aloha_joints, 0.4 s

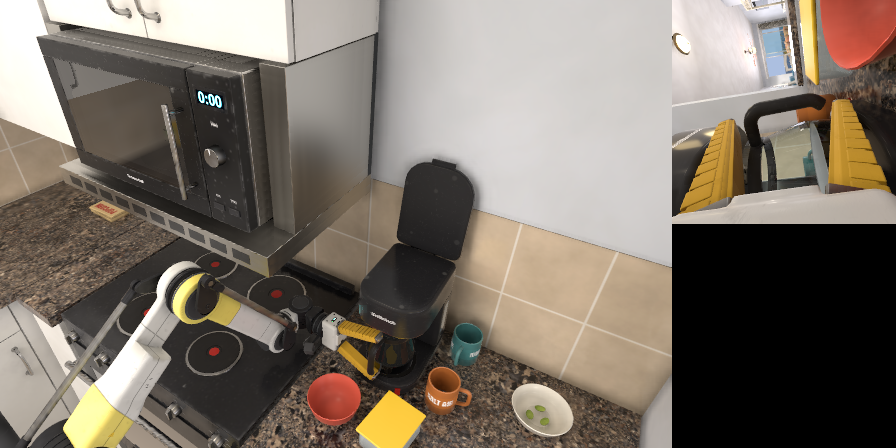R joints 9 54 145 -90 87 -2, 599 -350 116, -9 -100 0, -3 0 -100, 111. Torso joints 90. Camera -66 -647 1015, 70 44 -56, 54 -84 0
[0.153, 0.939, 2.533, -1.575, 1.510, -0.033, 1.00, 0.090]

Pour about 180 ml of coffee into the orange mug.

[0.153, 0.938, 2.532, -1.574, 1.511, -0.033, 0.65, 0.090]
